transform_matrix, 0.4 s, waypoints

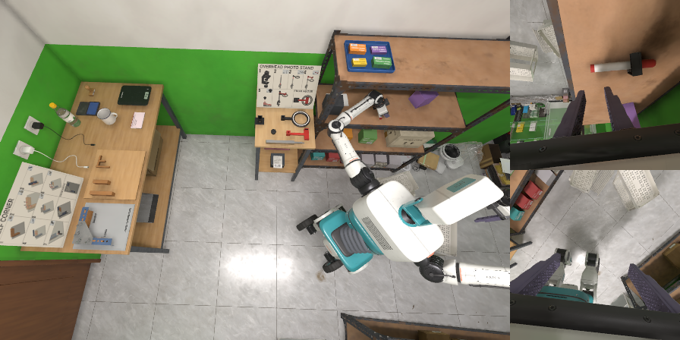R 371 -122 349, 0 0 -100, 0 -100 0, 128. L 582 513 144, 62 -26 -74, 38 92 0, 36. Base. Camera -605 207 1425, 19 29 -94, 86 -51 1
right matrix: 1.000 -0.001 0.000 0.371 -0.001 -1.000 0.000 -0.122 0.000 0.000 -1.000 0.349; gripper: 0.128
left matrix: -0.686 0.381 0.620 0.582 0.281 0.925 -0.257 0.513 -0.671 -0.002 -0.741 0.144; gripper: 0.036
base: 0.000 0.000 0.000

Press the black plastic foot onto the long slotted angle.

right matrix: 1.000 0.000 0.000 0.371 0.000 -1.000 0.000 -0.122 0.000 0.000 -1.000 0.349
left matrix: -0.664 0.350 0.661 0.585 0.246 0.937 -0.249 0.598 -0.706 -0.003 -0.708 0.122
